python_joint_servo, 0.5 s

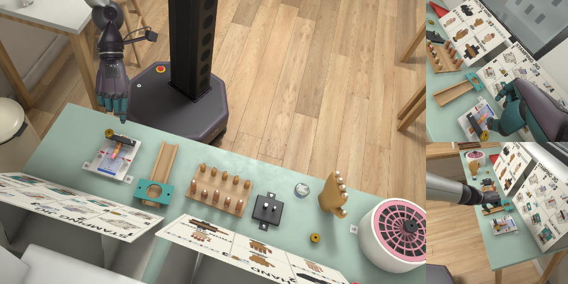R joints 13 61 50 108 25 -22 -76, 520 304 155, 18 14 -97, 63 74 22, 24, tips 15 20 124, 15 74 125, 6 44 75, -10 40 66, -21 39 59. Torso joints 747. Base. Camera 848 812 942, -45 -30 -84, -64 76 7
arm.servo_j([0.226, 1.067, 0.881, 1.891, 0.439, -0.378, -1.331])
arm.gripper.move(0.024)
arm.move_thumb(0.015, 0.020, 0.124)
arm.move_index(0.015, 0.074, 0.125)
arm.move_middle(0.006, 0.044, 0.075)
arm.move_ring(-0.010, 0.040, 0.066)
arm.move_little(-0.021, 0.039, 0.059)
torso.move(0.747)
base.move(0.000, 0.000, 0.000)

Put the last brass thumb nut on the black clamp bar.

arm.servo_j([0.277, 1.354, 1.043, 2.012, 0.026, -0.805, -1.257])
